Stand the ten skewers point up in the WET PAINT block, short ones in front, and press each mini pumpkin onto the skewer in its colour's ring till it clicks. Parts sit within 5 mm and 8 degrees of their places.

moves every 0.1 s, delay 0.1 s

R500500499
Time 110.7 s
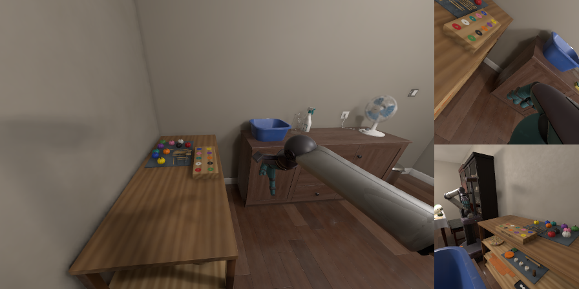C525 R553594364500600500494500600096t515488623i521606624m504606625r487607622l472604602e597557259 E497526

B504496503
B512487511
B521478519
R502500502 B523475522
B518481517
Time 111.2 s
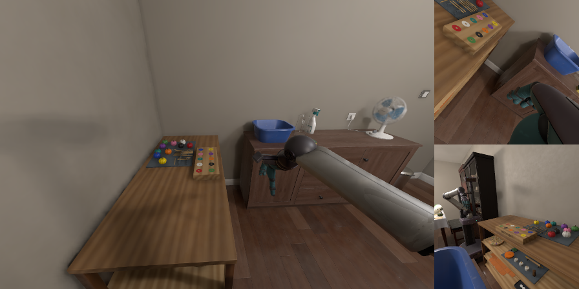C526 R551598369500600500492500600096t515488623i521606624m504606625r487607622l472604602e598561264 E497526

hold
hold
B499501500
B501499501
B503497502
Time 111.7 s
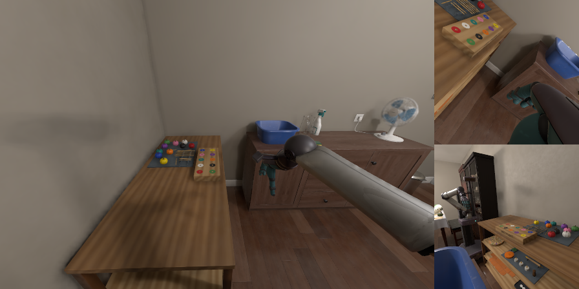C527 R548598366500600500494500600096t515488623i521606624m504606625r487607622l472604602e592561261 E497526

B504496503
B504496504
B504495504
B505495505
B505494505
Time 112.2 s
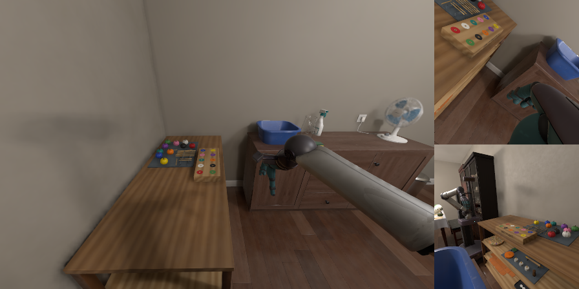C526 R547593364500600500493500600096t515488623i521606624m504606625r487607622l472604602e592556260 E497526

B506494506
B506493506
B507493506
B507492506
B507492507
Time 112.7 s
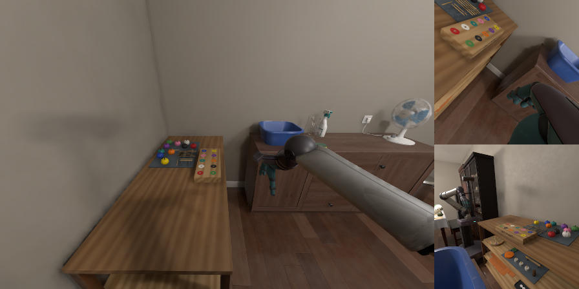C526 R546596364500600500493500600096t515488623i521606624m504606625r487607622l472604602e591559259 E497526

B507492507
B508492507
B508492507
B508492508
B508492508
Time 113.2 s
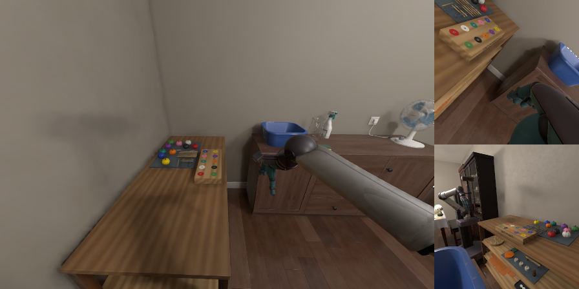C527 R547601368500600500493500600096t515488623i521606624m504606625r487607622l472604602e592563264 E497526

B508491507
B507492507
B507492507
B507493507
B507492506
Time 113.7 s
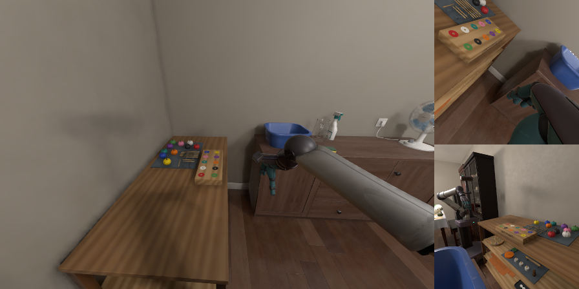C526 R550598365500600500493500600096t515488623i521606624m504606625r487607622l472604602e596561260 E497526

B506493506
B506493506
B506494505
B505495505
B504496504
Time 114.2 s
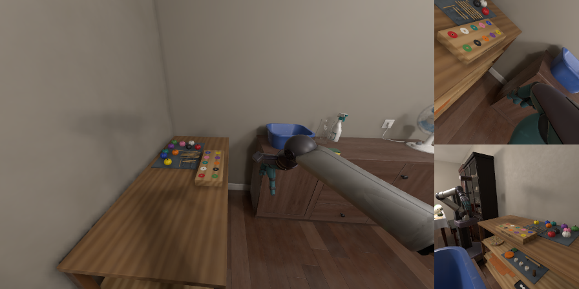C526 R550597364500600500493500600096t515488623i521606624m504606625r487607622l472604602e595560259 E497526

B504496504
B503496503
B503497503
B502498502
hold
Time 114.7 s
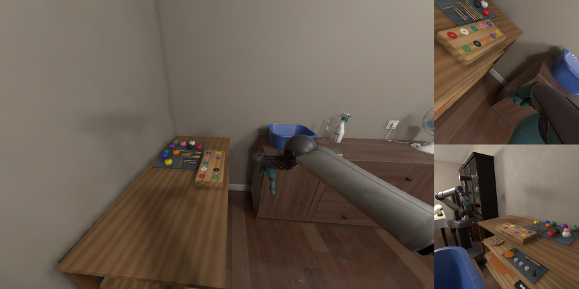C526 R549595363500600500494500600096t515488623i521606624m504606625r487607622l472604602e593558257 E497526

hold
hold
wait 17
R500500499e501497500
Re501493499
Re502490499
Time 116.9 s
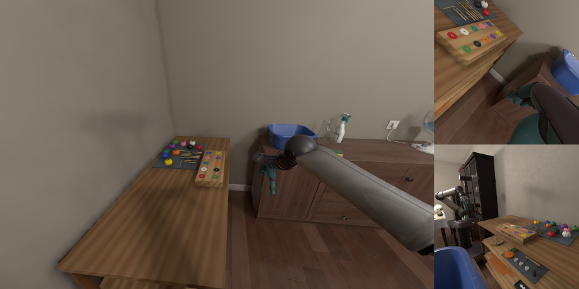C526 R549595362500600500494500600096t515488623i521606624m504606625r487607622l472604602e594557257 E497526

Re502487499
R500501499e502485499
Re502482499
Re502480499
Re503478500
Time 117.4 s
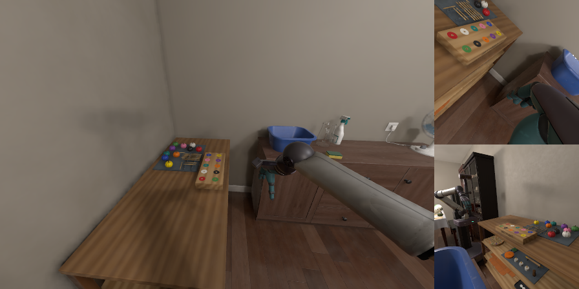C526 R549602364500600500493500600096t515488623i521606624m504606625r487607622l472604602e595558258 E497526

Re503476500
Re502474500
Re501473501
Re501473501
Re501473502
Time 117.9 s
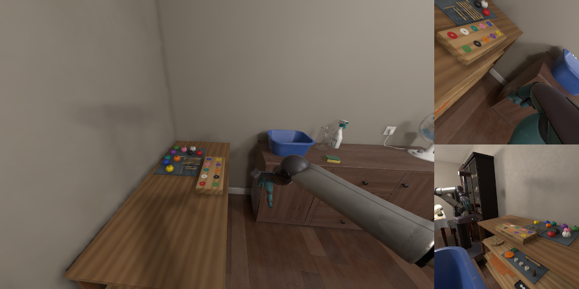C526 R550612364500600500495500600096t515488623i521606624m504606625r487607622l472604602e595558258 E497526

Re501472503
Re500471503
Re500471504
Re499470505
Re499470506
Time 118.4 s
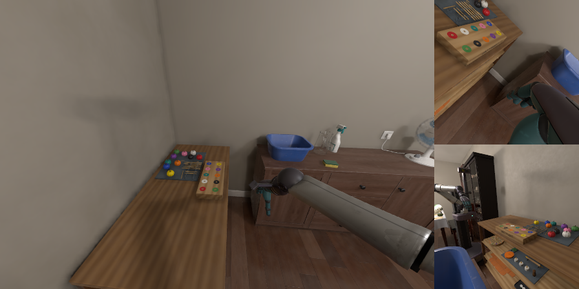C526 R548624359500600500494500600096t515488623i521606624m504606625r487607622l472604602e595558255 E497526

Re498472506
R500499500e498475505
Re498479505
Re499482504
hold
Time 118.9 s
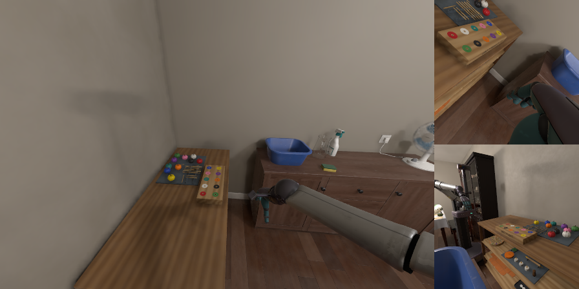C526 R550632362500600500495500600096t515488623i521606624m504606625r487607622l472604602e595557259 E497526

Re499489502
R500499499
hold
hold
hold
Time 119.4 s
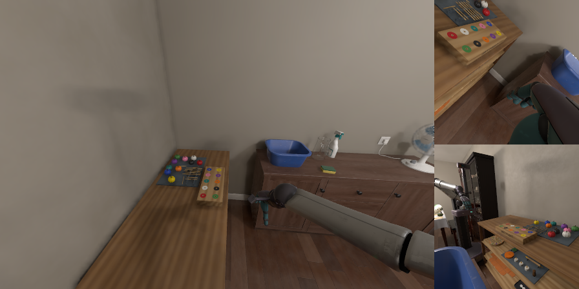C525 R549637365500600500494500600096t515488623i521606624m504606625r487607622l472604602e594559263 E497526

B500499502
B501493509
B504484522
B507472536
B509463549
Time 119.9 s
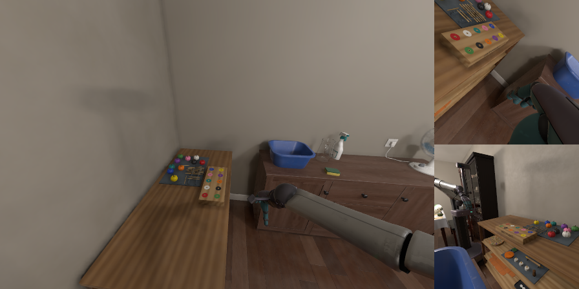C526 R552637365500600500491500600096t515488623i521606624m504606625r487607622l472604602e600559265 E497526

B511454560
B513449569
B515444575
B516442578
B516441579
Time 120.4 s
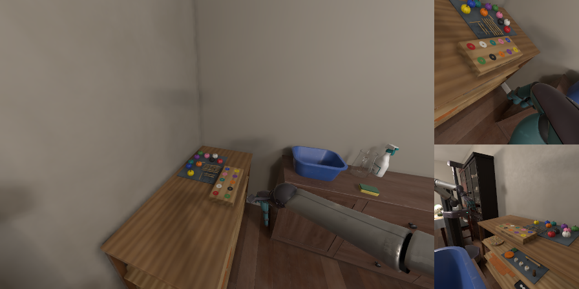C526 R549638368500600500489500599096t515488623i521606624m504606625r487607622l472604602e599560269 E497526

B515443577
B514447572
B513453564
B511460554
B508468543
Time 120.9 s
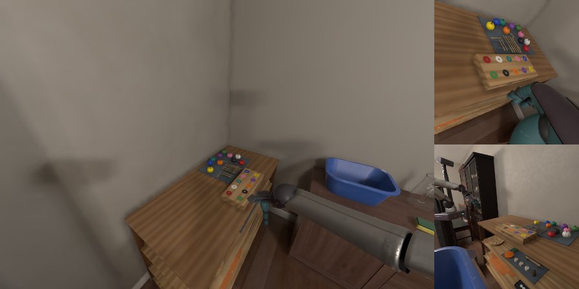C527 R547641360500600500490500599096t515488623i521606624m504606625r487607622l472604602e596563260 E497526

R498499499 B504478529
B502489515
B502496504
B506495502
B511489504
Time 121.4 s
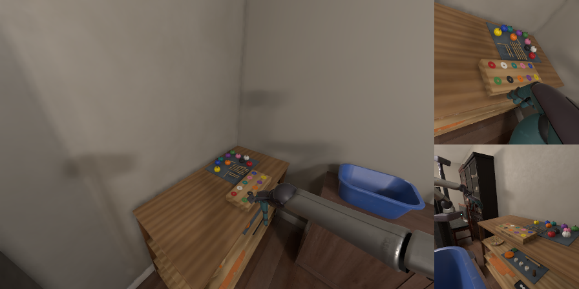C526 R550637364500600500493500600096t515488623i521606624m504606625r487607622l472604602e596560263 E497526

B517482507
B522475509
B528470512
B533466514
B537462516
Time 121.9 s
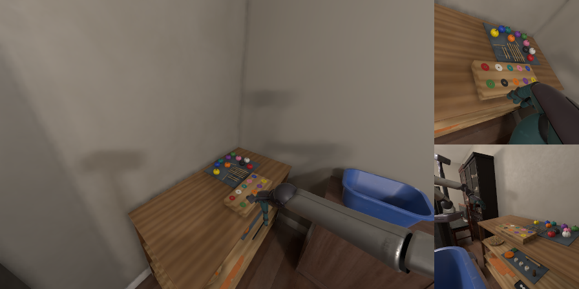C526 R552638368500600500493500600096t515488623i521606624m504606625r487607622l472604602e598560267 E497526

B540458517
B544454519
B547451520
B549448521
B551447521
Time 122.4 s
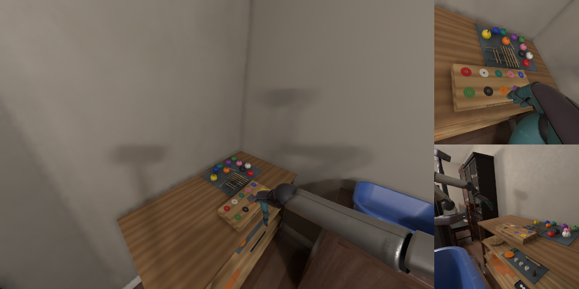C526 R554638368500600500492500600096t515488623i521606624m504606625r487607622l472604602e600560267 E497526

B552446522
B552446522
B552446522
B552447521
B550448521
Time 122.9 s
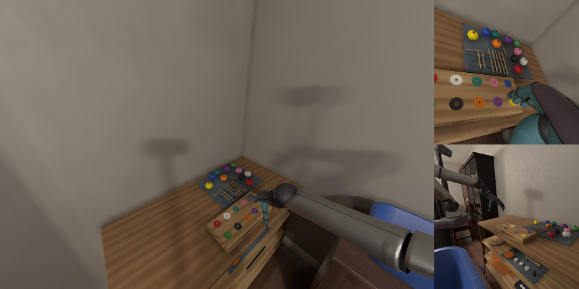C526 R552638371500600500492500600096t515488623i521606624m504606625r487607622l472604602e599560270 E497526

B548450520
B545453519
B542456518
B538460517
B534464515
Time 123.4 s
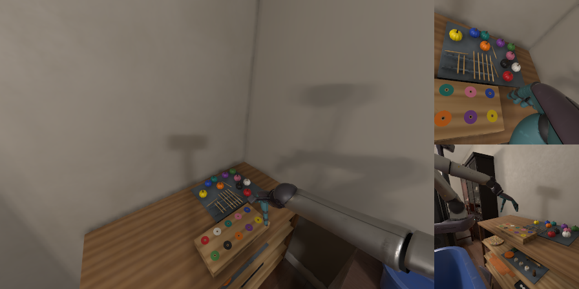C526 R552638369500600500492500600096t515488623i521606624m504606625r487607622l472604602e599561268 E497526

B530469512
B525474510
B519480508
B513485506
B508491504
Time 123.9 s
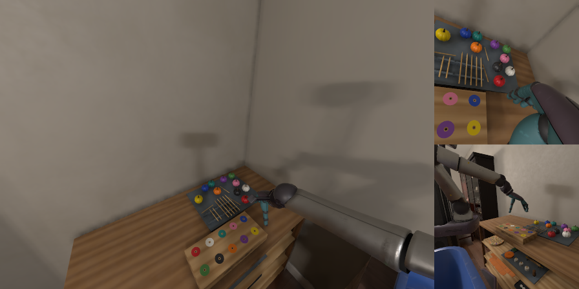C526 R550638367500600500494500600096t515488623i521606624m504606625r487607622l472604602e596560265 E497526

hold
hold
hold
hold
hold
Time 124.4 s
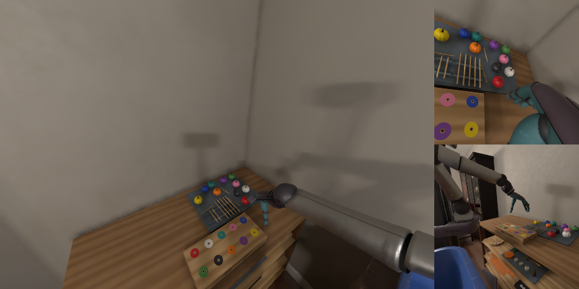C526 R550637366500600500494500600096t515488623i521606624m504606625r487607622l472604602e595560264 E497526

E499504
E495524
E489554
E484581
E483589
E486574
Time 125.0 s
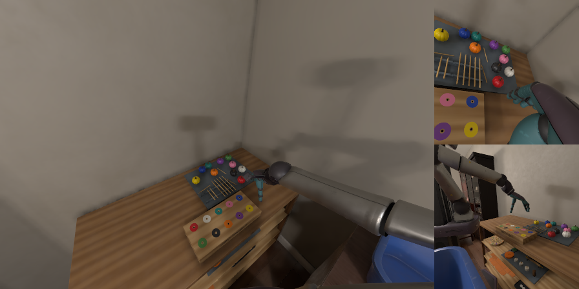C532 R548636367500600500491500600096t515488623i521606624m504606625r487607622l472604602e596558267 E494538

hold
hold
hold
hold
hold
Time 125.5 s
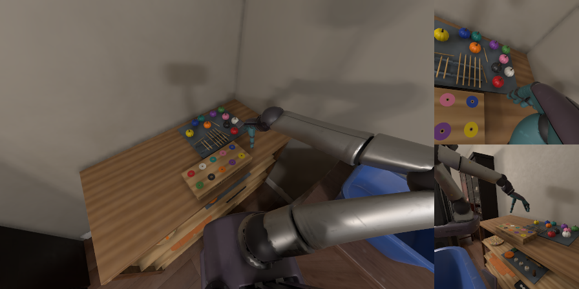C550 R539629372500600500486500599096t515488623i521606624m504606625r487607622l472604602e593551274 E492550

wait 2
R499499509500501500500t500510501i500490501m500489500r500489500l500492504
R497501520500504500500t500512501i500488501m500488500r500488500l500491505
R495508536500509500500t500513501i500487500m500488500r500489500e481491539
R493518548500514500500t500512500i500489500m500488500r500488500l501493503e473491553
R492527556500517500500t500504500i500498500m500499500r500493500l501494502e470497564
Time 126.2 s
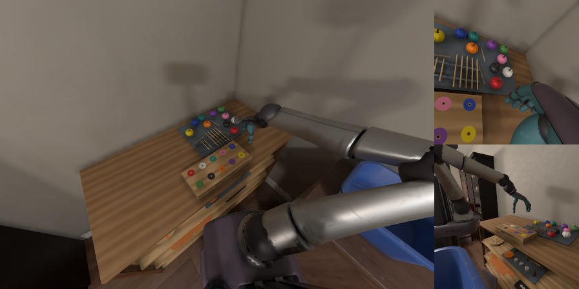C551 R538630379500600499491501600076t515501624i521591625m504593625r488594622l472596607e589549284 E492550

R491532560501519500500t501516500i500492501m500496500r500493500l501493502e471505569
R492534561501520499500t500502500i500499500m500499500l500495501e473515571
R492535561501520499500t500515499i500491499m500494499e475522570
R492536560501520499500t499497500i500499500m500496500e476529568
R492537560501520499500t500508499i500496500m500497500e475534566
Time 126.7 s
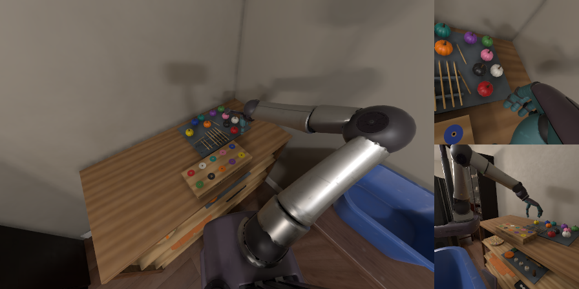C551 R535643402499600499516501599054t515515624i521582625m504586625r488585622l473587609e579555311 E492550

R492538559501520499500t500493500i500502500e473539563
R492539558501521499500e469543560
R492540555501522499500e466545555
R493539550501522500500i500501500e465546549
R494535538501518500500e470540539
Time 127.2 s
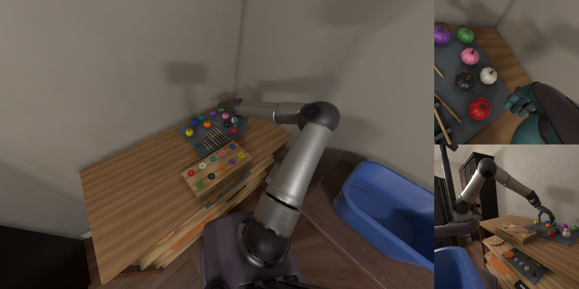C551 R532658425500600499543501590059t515510624i521584625m504585625r488585622l473587609e567572334 E492550

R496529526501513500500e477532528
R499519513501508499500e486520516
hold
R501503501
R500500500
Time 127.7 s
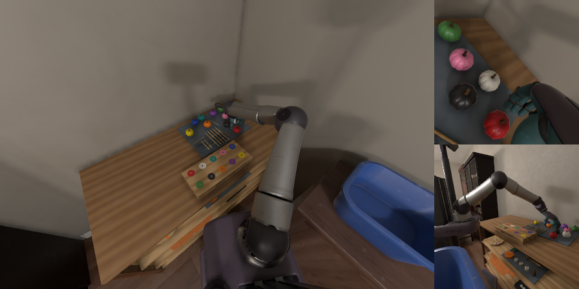C551 R531667434500600500556500583060t515509624i521584625m504585625r488585622l473587609e561579341 E492550

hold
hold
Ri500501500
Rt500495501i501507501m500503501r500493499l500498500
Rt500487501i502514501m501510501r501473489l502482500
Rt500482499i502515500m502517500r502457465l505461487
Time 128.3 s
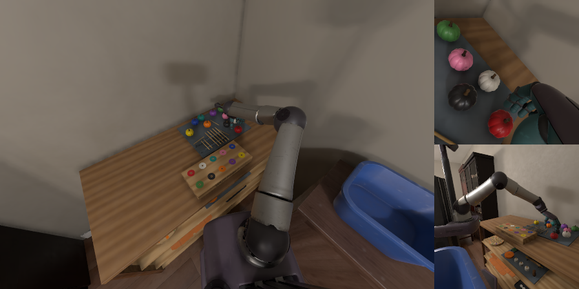C551 R531667434500600500556500583072t515504625i522592626m504588626r488575619l473581610e561580341 E492550

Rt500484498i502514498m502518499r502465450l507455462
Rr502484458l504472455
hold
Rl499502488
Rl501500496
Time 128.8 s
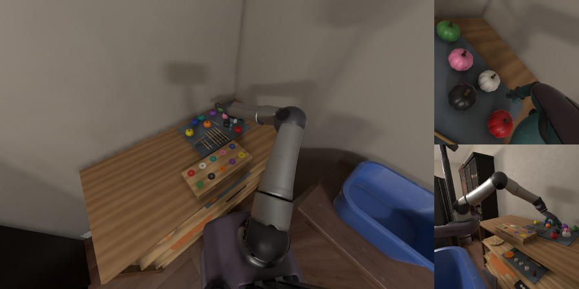C551 R531667434500600500556500583096t515488623i524606624m506606625r490540567l478538563e561580341 E492550

R504498500t500515501i500488501m500488500l501501496
R512497502
R518497504t500508501i500488500m500488500
R522499505t500504500i500497500
R518501504t500505500m500499500
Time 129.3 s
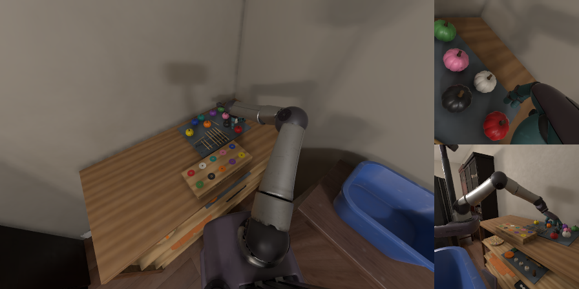C551 R535667436500600500556500583076t515501624i524592625m506593625r490540567l479539560e563580341 E492550

Rt500514500i500497500m500497500r500500498l500500498
R505501500t500505500i500497500m500497500r500500499l500500499
Rt500497500i500499500m500498500l500500501
Rt500493500r500500501l500500501
hold
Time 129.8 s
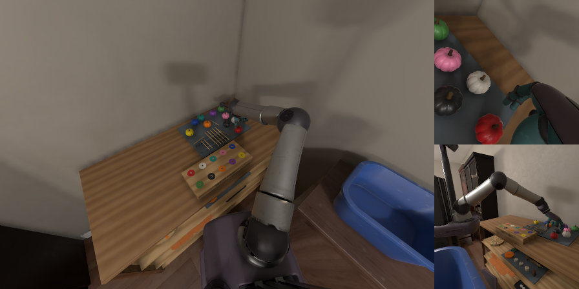C551 R538668436500600500556500583070t515505624i524590626m506590625r490540566l479539560e564580340 E492550

hold
R500499499
R500498498
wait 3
R500509500
R501519501
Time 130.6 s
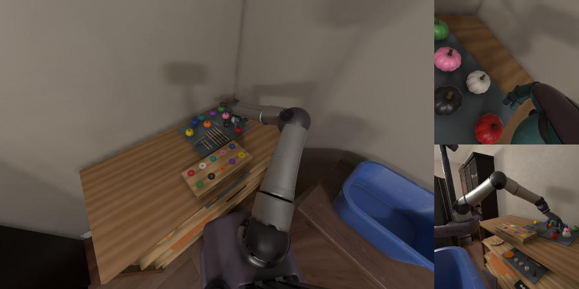C551 R538667436500600500556500583071t515504624i524590626m506590625r490540566l479539560e564580340 E492550

R501529501e500518508
R501532502e500521509
R501529502
R501524502
R501515501501500500500
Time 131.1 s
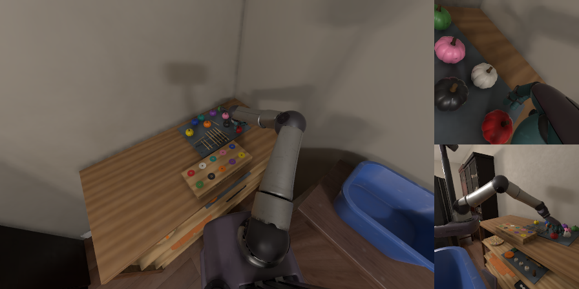C551 R538678437500600500556500583071t515504624i524590626m506590625r490540566l479539560e563587343 E492550

hold
hold
Rt500505500i500496500m500495500
hold
Rm500495500
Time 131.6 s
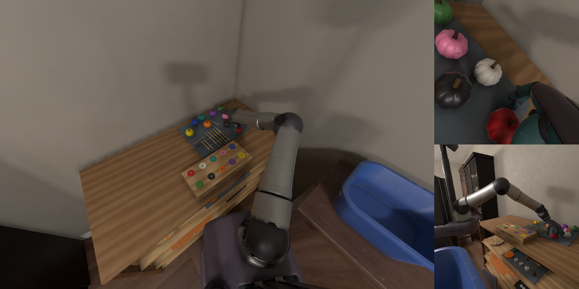C551 R539681437500600500556500583067t515506625i524588626m506588625r490540566l479539560e563588344 E492550

Rt500504500i500496500m500495500
Rt500504500i500496500m500495500
Rt500504500i500496500m500495500
Rt500504500i500496500m500495500
Rt500504500i500495500m500495500
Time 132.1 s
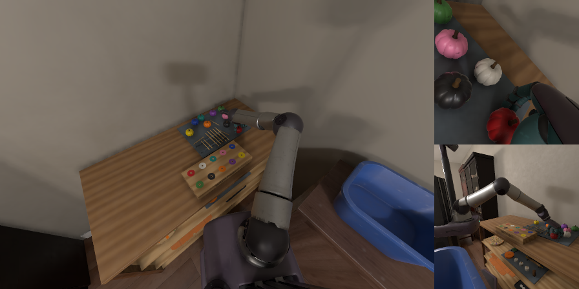C551 R539681437500600500556500583055t515512624i524583626m506580625r490540566l479539560e563588344 E492550

Rt500499500i500495500m501500500
Ri500495500m500501500
Ri500494500
Rt500504500i500498500m500498500
Rt501512499i500497499m500494499r500500498l500500498
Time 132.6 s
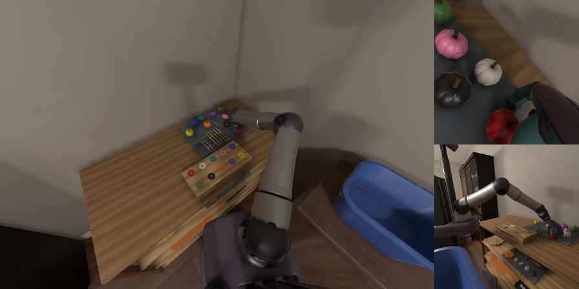C551 R539681437500600500556500583053t515510625i524576626m506580626r490540566l479539560e563588344 E492550

Rt501519498i499495499m500492498r500500497
R500498499t501518498i499492499m500492498l501500497
R500493499t501518498i499490499m500490498r500500497
R500486499t501518497i499489498r500500497l501501498
R500479499i499490498l500500498
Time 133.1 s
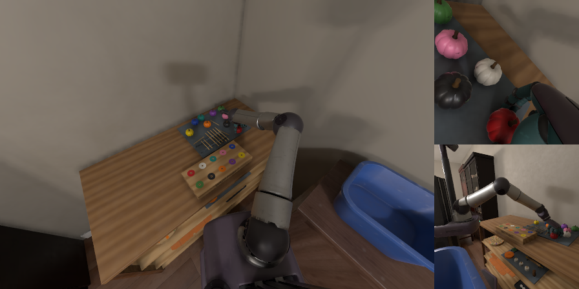C551 R538680437500600500556500583048t515513625i524576626m506578625r490540562l479539556e563587344 E492550

R501476499r500500497l500500498
R501481499
Rr500500497l500501498
hold
hold
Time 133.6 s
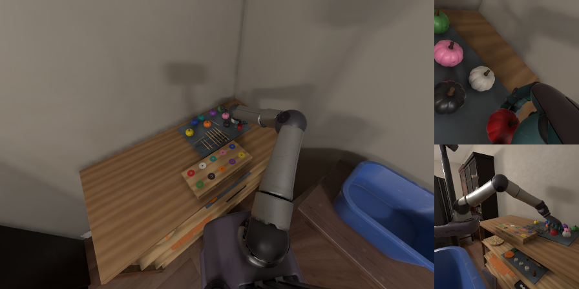C551 R539674437500600500556500583048t515513624i524576625m506577625r491540558l479540553e564583342 E492550

Rr499501499l500501498
hold
R500499501499500500500
R501500505498500500500r500501499
R502504509
R503510511500500500500
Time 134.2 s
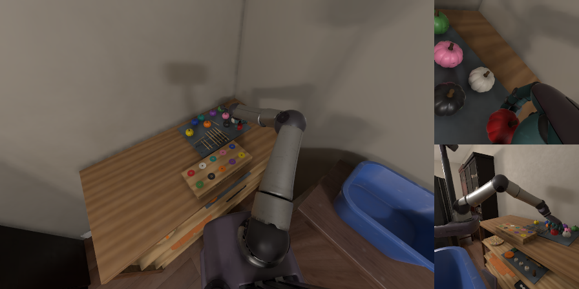C551 R539674439500600499556501583048t515513624i524576625m506577625r490541557l478541551e563585343 E492550

R503512510r500502499
R502509507502500500500
Re502508502
hold
hold
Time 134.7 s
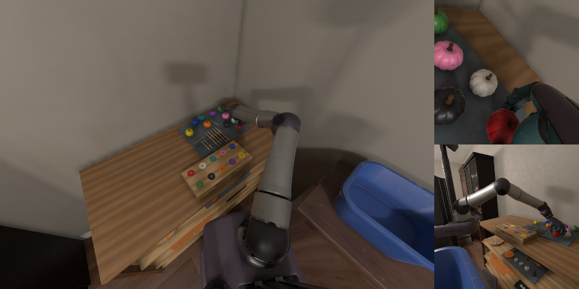C551 R540677442500600500556500583048t515513624i524576625m506577625r490543556l478541551e563589344 E492550

hold
Rt502519498
R500500499
R500504499
R500508499
R500510499
R500509499
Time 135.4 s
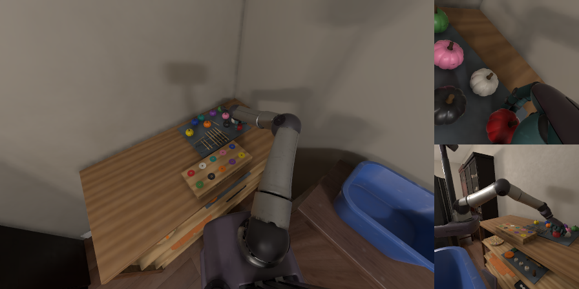C551 R540679442500600500556500583048t515513625i524576625m506577625r490543556l478541551e563590345 E492550

R500506499
hold
hold
hold
hold
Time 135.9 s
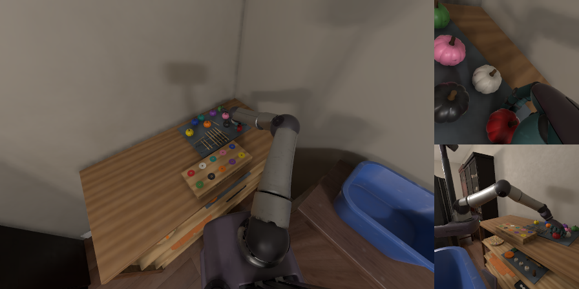C551 R540681442500600500556500583048t515513625i524576625m506577625r490543556l478541551e562591345 E492550

Rt501510499i499496499m500495499
Rt501500500i500499500m500499500
Rt500498500i500502500m500502500
Rt500496500i500504500m500504500
Rt499491500i500513500m500512500r500499502l500499501
Rt499490500i500513500m500512500r500497503l501497503
